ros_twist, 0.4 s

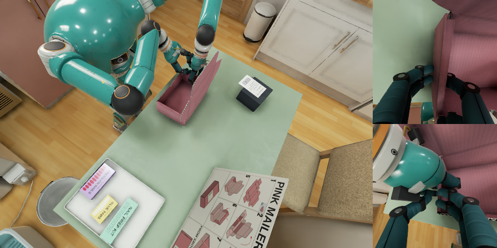R 437 112 97, 58 36 -73, 12 -93 -36, 9, tips 0 -15 146, 12 14 146, -12 8 144. L 473 115 31, 1 -13 -99, 4 -99 13, 6, tips 0 14 145, 12 -9 145, -12 -9 145. Base. Camera 684 -423 717, -15 41 -90, 84 53 10

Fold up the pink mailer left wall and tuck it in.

right_twist: {linear: {x: 0.002, y: -0.011, z: -0.023}, angular: {x: 0.00, y: 0.00, z: 0.00}}
right_gripper: {position: 0.015}
right_thumb: {thumb_x: 0.000, thumb_y: 0.000, thumb_z: 0.000}
right_index: {index_x: 0.000, index_y: 0.000, index_z: 0.000}
right_middle: {middle_x: 0.000, middle_y: 0.014, middle_z: 0.007}
left_twist: {linear: {x: 0.000, y: 0.000, z: 0.000}, angular: {x: 0.00, y: 0.00, z: 0.00}}
left_gripper: {position: 0.000}
left_thumb: {thumb_x: 0.000, thumb_y: 0.000, thumb_z: 0.000}
left_index: {index_x: 0.000, index_y: 0.000, index_z: 0.000}
left_middle: {middle_x: 0.000, middle_y: -0.003, middle_z: 0.003}
cmd_vel: {linear: {x: 0.000, y: 0.000}, angular: {z: 0.000}}
